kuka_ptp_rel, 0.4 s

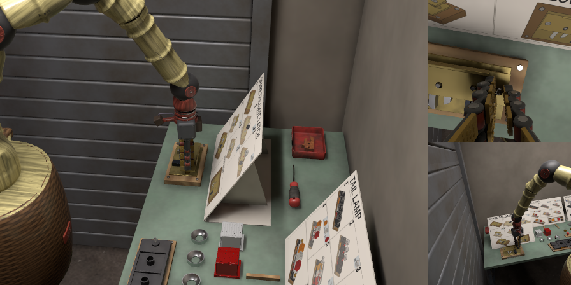R joints -31 24 39 87 -1 30 23, 505 287 62, 0 -1 -100, 16 -99 1, 10. Torso joints 263. Base. Camera 647 -972 1078, -4 80 -59, 100 5 0

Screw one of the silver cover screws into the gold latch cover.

PTP_REL {A1 0.06, A2 -0.22, A3 -0.03, A4 0.13, A5 0.01, A6 -0.02, A7 1.08}
GRIP(16.0)
